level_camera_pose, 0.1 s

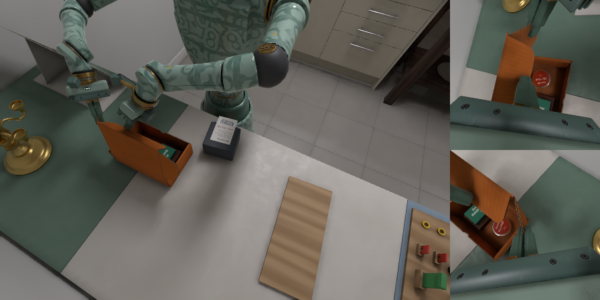R -410 623 446, 12 79 -60, -92 -15 -38, 2. L -298 600 410, -57 81 -14, 39 42 82, 0. Base. Camera 803, 1 88 47, 100 -1 0
R398656361512579440408485462002 L426650352443581486539542582000 B500500500

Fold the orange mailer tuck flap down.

R397655361511579440408485463000 L424655349442579483539546580000
